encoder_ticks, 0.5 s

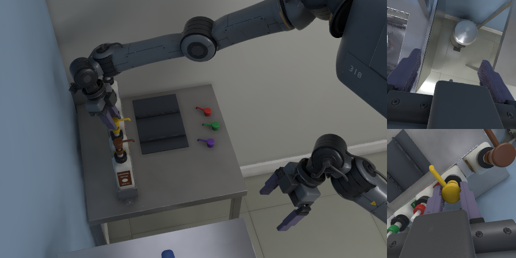R joints 46 33 31 20 -34 -92 -139, 488 -584 1037, -20 23 -95, 77 64 0, 28. L joints 12 19 -57 131 -1 -100 45, 350 -4 1183, 47 -15 -87, -30 -96 0, 94. Torso joints 687. Base. Camera 864 371 2243, -36 -51 -78, -81 58 0
2576,2420,2402,2270,1663,998,466,28,2181,2260,1396,3543,2033,915,2559,94,687,0,0,2048

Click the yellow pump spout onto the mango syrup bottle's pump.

2570,2418,2407,2278,1651,996,478,0,2181,2260,1398,3545,2034,912,2558,94,687,0,0,2048
